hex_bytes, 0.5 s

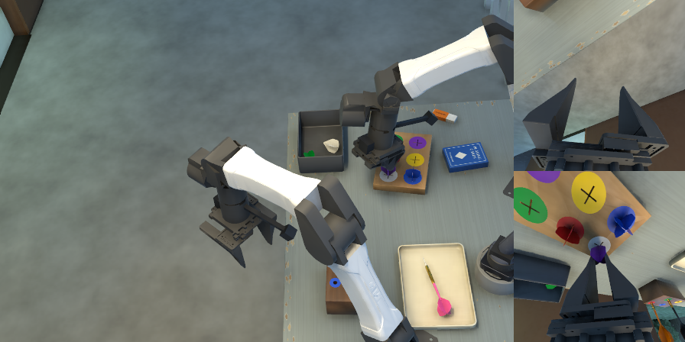R 142 1263 1090, -14 99 -9, 55 0 -84, 18. L -161 1195 826, -3 100 -5, -70 -6 -71, 75. Camera 1323, -10 75 65, 99 13 0

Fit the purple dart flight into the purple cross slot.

A177455838107F582AC58800800800800800800000
